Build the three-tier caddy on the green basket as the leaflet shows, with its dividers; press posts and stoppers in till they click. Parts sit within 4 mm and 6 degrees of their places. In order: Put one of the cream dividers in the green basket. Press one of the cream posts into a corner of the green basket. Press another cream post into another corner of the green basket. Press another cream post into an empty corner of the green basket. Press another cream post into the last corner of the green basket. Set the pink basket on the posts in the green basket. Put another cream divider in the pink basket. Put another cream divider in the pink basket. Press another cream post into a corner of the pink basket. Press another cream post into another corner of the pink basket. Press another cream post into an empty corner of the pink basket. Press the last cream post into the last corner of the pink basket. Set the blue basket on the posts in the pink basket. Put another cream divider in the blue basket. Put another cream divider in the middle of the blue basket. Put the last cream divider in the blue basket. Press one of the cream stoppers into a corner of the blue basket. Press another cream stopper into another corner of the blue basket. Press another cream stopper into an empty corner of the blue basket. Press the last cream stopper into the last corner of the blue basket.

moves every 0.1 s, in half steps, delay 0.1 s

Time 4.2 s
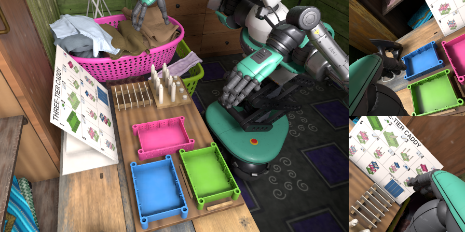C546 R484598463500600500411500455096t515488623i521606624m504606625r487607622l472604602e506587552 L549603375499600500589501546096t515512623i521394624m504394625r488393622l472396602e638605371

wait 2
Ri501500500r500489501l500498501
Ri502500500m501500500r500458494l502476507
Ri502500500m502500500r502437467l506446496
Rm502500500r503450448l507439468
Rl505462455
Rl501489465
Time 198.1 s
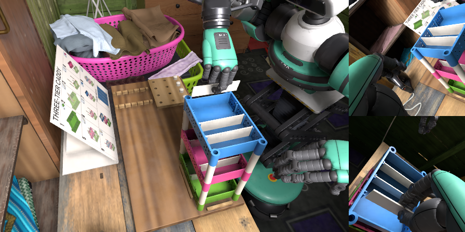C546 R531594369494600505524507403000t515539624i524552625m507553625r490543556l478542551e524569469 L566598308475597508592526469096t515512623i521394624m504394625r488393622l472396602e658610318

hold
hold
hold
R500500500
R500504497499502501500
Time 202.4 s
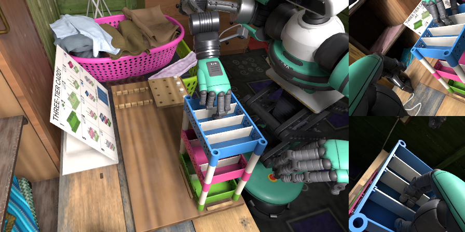C546 R531610366502600493525493404027t515525624i524568625m506567625r490541563l479540556e520581474 L566598308475597508592526469096t515512623i521394624m504394625r488393622l472396602e658610318

R500492500r500500502
R500478500t500498501
R500456500m500503501r500500502l500500502
R500432503m500501500e507468496
R498426520500504500500m500499500l501500501e506462511
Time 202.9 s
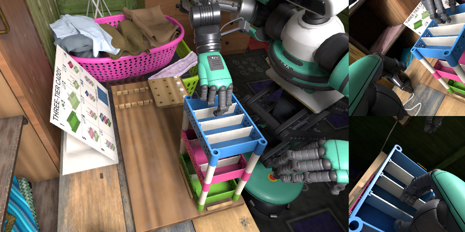C546 R531602366502600493525493404031t515524625i524569626m506571626r490541566l478539559e521577473 L566598308475597508592526469096t515512623i521394624m504394625r488393622l472396602e658611318

R494442547501506501500t500501500
R489472575501508501500
R486502595503510500500
R486524604501510499500e498518603
R485536605503510500500e505522607
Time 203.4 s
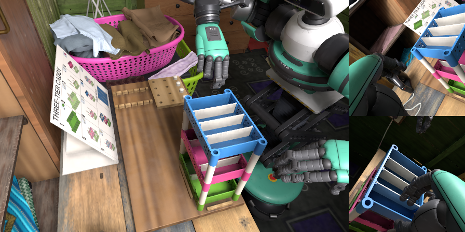C546 R529596383500600494519494402030t515524625i524569626m506569626r490541566l479539559e520575486 L566598308475597508592526469096t515512623i521394624m504394625r488393622l472396602e658611318

R485544602504510499500e512526603
R486550601504510499500e519530599
R486552598504510499500e527530599
R486556598504510499500e536528596
R486556595503508500500
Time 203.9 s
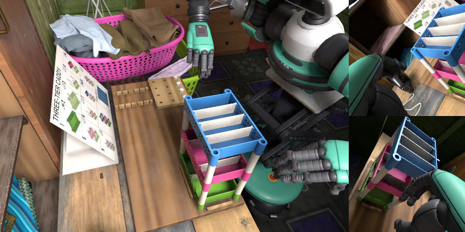C546 R525608409500600495510495401029t515525625i524569626m506569626r490541566l479539559e524582513 L566598308475597508592526469096t515512623i521394624m504394625r488393622l472396602e658611318

R488560594503508500500
R488564591504508499500
R487566588504510499500
R487572582503508500500
R489576578503508500500
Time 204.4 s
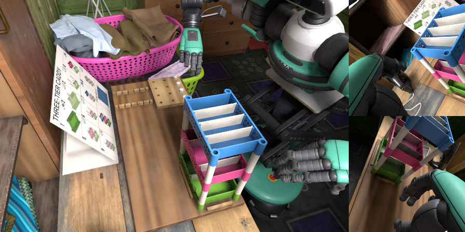C546 R522626434500600497501497400029t515525625i524569626m506569626r490541566l479539559e542590539 L566598308475597508592526469096t515512623i521394624m504394625r488393622l472396602e658611318

R490582574503508500500
R490588565503506500500
R491594555503506500500
R494598547
R496596535500504500500
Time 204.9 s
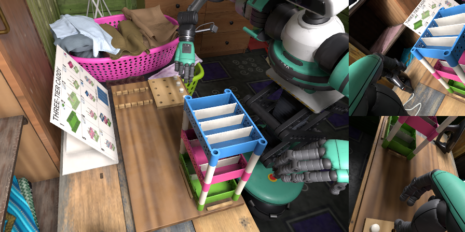C546 R519650450500600499495499400029t515525625i524569626m506569626r490541566l479539559e555592549 L566598308475597508592526469096t515512623i521394624m504394625r488393622l472396602e658611318

R498586523
R499566510
R500544503
R499524501501500501500
hold
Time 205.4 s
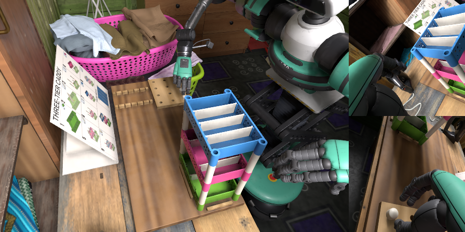C546 R519665454500600499494499400029t515525625i524569626m506569626r490541566l479539559e555594549 L566598308475597508592526469096t515512623i521394624m504394625r488393622l472396602e658610318

hold
hold
R501512499
R501524499
R501530499
R500530500
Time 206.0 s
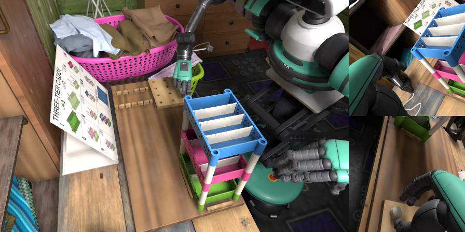C546 R519669453500600500494500400029t515525625i524569626m506569626r490541566l479539559e554594549 L566598308475597508592526469096t515512623i521394624m504394625r488393622l472396602e658610318

R499524501
R500518500
hold
hold
hold
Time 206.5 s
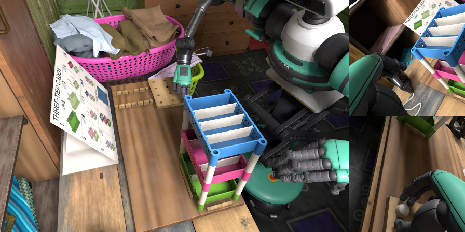C546 R519674453500600500494500400029t515525625i524569626m506569626r490541566l479539559e552595548 L566598308475597508592526469096t515512623i521394624m504394625r488393622l472396602e658610318

Rt500504500i500496500m500496500
Rt500507500i500494500m500491500
Ri500493500m500494500
Rt500506500i500493500m500494500
Ri500496499m500498499
Rt501509497i499495498m500495498r500500499l500500499
